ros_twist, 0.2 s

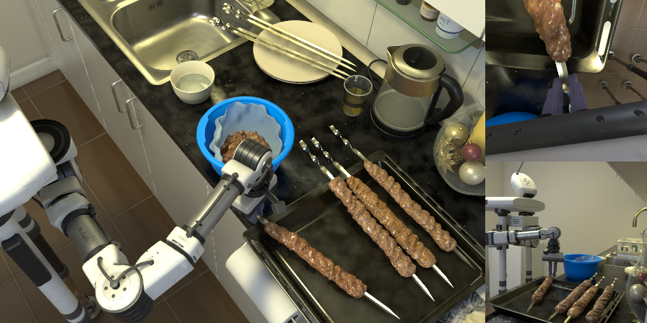R 582 -296 39, 1 -6 -100, -96 -27 1, 11. Camera 198 -775 1130, 34 47 -82, 80 -59 -1

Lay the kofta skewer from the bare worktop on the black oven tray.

twist: {linear: {x: 0.000, y: 0.000, z: 0.000}, angular: {x: 0.00, y: 0.00, z: 0.00}}
gripper: {position: 0.031}
